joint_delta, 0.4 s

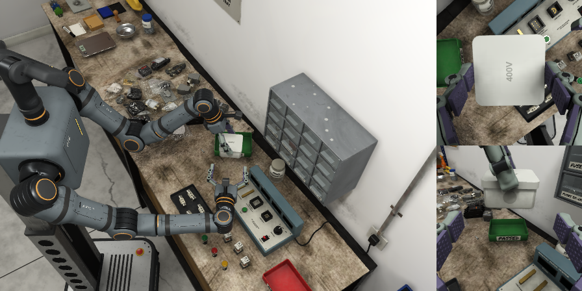R joints 36 -4 53 85 -80 89, 621 50 301, 12 99 -3, 99 -12 -1, 106. L joints 37 -12 94 -8 -106 -6, 631 139 332, 41 -6 -91, -13 -99 1, 84. Torso joints 890. Camera 568 -803 1524, 1 61 -79, 100 -3 -1

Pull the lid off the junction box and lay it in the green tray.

R503499495500501498500 L498503500503502501487
